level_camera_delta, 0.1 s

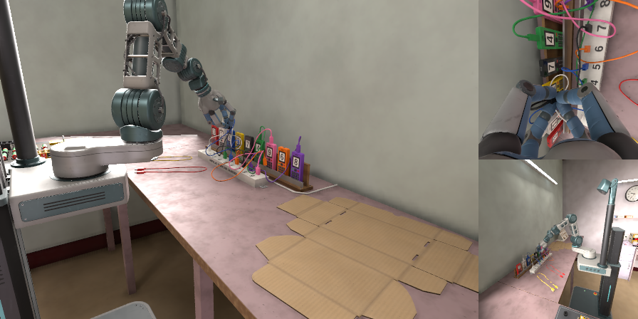R -50 242 1247, 49 82 30, -86 40 30, 7, tips 0 -17 155, 8 0 151, 0 9 151, -16 0 155. Base. Camera 416, 0 30 95, 100 -1 0

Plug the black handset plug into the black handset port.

R514500519504497493493t500528481i470500473m500469473r540498468 B500500500
